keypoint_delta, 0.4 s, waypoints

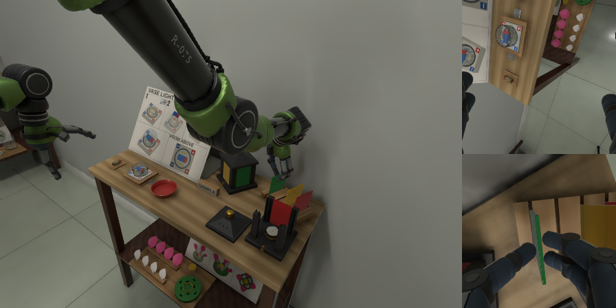R 202 534 741, 17 99 -1, 52 -10 -85, 6, tips 0 -12 146, 12 12 146, -12 12 147. L -446 429 653, 21 86 45, -37 50 -78, 126, tips 0 75 145, 12 -74 147, -12 -74 147. Camera 1457, 3 52 85, 100 -6 0

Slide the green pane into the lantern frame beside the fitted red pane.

R500504500503499494496500505t500506498i500496499m500495499 L500500499
